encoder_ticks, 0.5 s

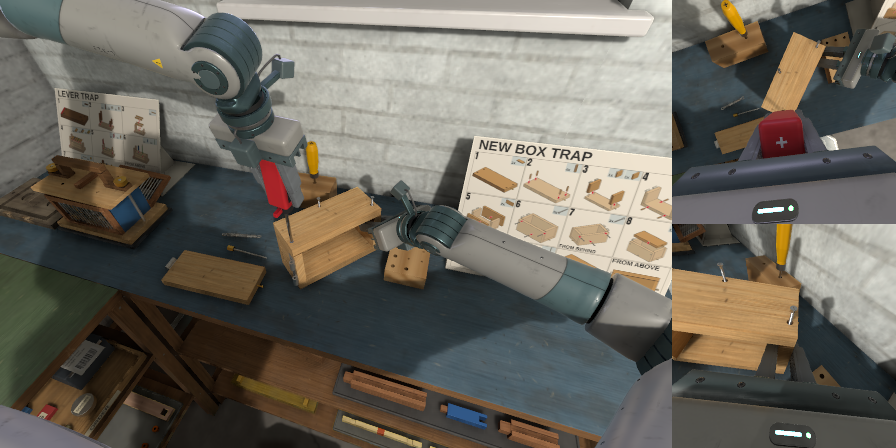R joints 69 41 -85 108 48 -36 30, 693 -49 67, 53 61 -59, 75 -66 0, 19. L joints 123 27 -108 119 -79 72 -100, 538 73 258, 24 -3 -97, -15 -99 -1, 42. Torso joints 712. Base. Camera 131 -166 636, 67 24 -70, 30 -95 -4
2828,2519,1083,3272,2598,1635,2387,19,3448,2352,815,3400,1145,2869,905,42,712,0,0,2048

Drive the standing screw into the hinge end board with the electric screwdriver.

2830,2519,1083,3271,2601,1640,2383,0,3450,2360,826,3394,1160,2874,879,33,711,0,0,2048
